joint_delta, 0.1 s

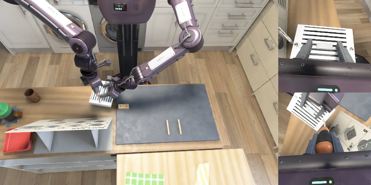R joints 120 34 -129 108 -62 17 -143, 468 -170 254, 0 0 -100, 84 54 0, 29. L joints 77 13 -122 84 -10 16 -117, 400 -156 103, -16 -75 -64, -98 21 0, 58. Torso joints 897. Base. Camera 916 -11 1000, -48 6 -87, 6 100 4

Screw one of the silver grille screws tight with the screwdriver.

R500501500500500500500471 L500499500499499501501460 B500500500
